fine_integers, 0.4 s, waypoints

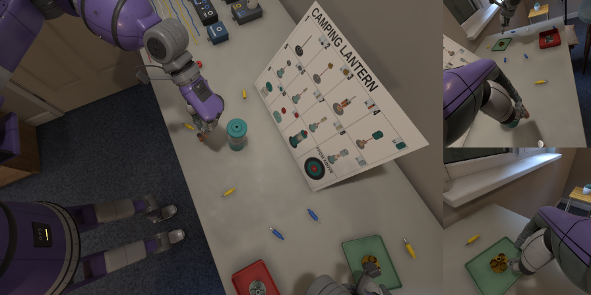R 689 -373 90, 50 18 -85, 34 -94 0, 10, tips 15 29 124, 15 65 125, 6 44 74, -10 40 66. L 460 112 163, -18 -10 -98, -49 87 0, 2, tips 15 -35 124, 16 -59 125, 7 -45 62, -11 -43 56. Base. Camera 456 -134 681, 5 32 -94, 92 -37 -8
68880,-37348,9037,-28901,-5105,-8301,1034,1466,2900,12424,1542,6490,12485,640,4378,7417,-988,4031,6583,46031,11187,16328,7405,-28434,758,190,1515,-3499,12429,1571,-5857,12540,657,-4520,6233,-1070,-4301,5559,0,0,0

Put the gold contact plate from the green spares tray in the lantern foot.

73112,-36832,3101,-28867,-5188,-8265,934,1466,3100,12424,1532,6451,12477,628,4315,7342,-987,4018,6524,46028,11134,16338,7406,-28433,753,0,1627,-4865,12030,1735,-4576,12151,652,-4524,6228,-1073,-4304,5552,0,-22,0
